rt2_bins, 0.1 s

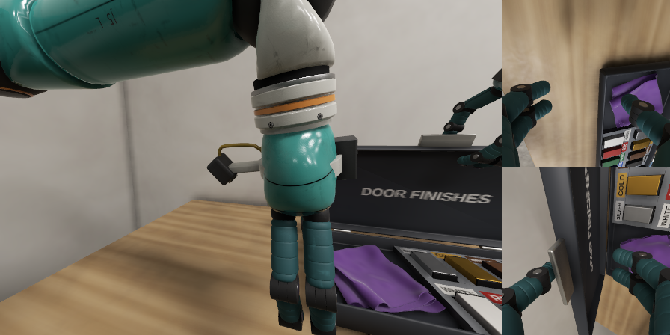R 545 -315 264, 57 15 -80, -82 12 -56, 55, tips 0 -37 146, 12 36 146, -12 36 147. L 369 -26 141, 22 -16 -96, 95 -19 25, 75, tips 0 46 146, 12 -45 147, -12 -45 147. Base. Camera 200 13 267, 98 14 -14, 14 -99 0

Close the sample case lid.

0 114 129 125 128 128 128 144 128 128 128 128 128 128 128 128 128 128 128 128 128 128 128 104 128 128 128 128 128 128 128 128 128 128 128 128
